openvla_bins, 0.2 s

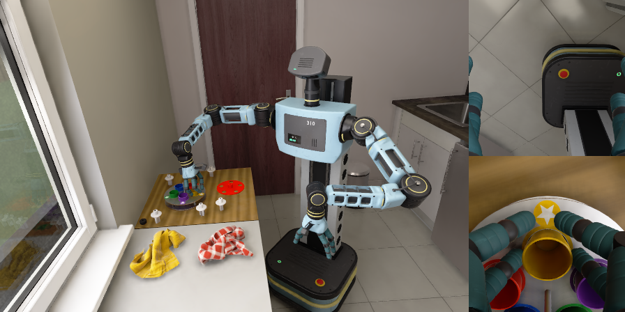R -177 161 1400, 27 89 36, -26 42 -87, 14, tips 19 -16 129, 19 13 128, -19 27 131, -19 -27 131. L 294 327 1085, 8 90 42, -76 -22 61, 112, tips 19 66 131, 19 -66 131, -19 -66 131, -19 66 131. Base. Camera 1493, -8 -90 -42

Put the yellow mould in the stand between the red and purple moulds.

128 125 126 128 128 128 105 128 118 129 128 140 130 128 140 130 128 116 130 128 128 128 128 128 128 255 128 128 128 128 128 128 128 128 128 128 128 128 128 128 128
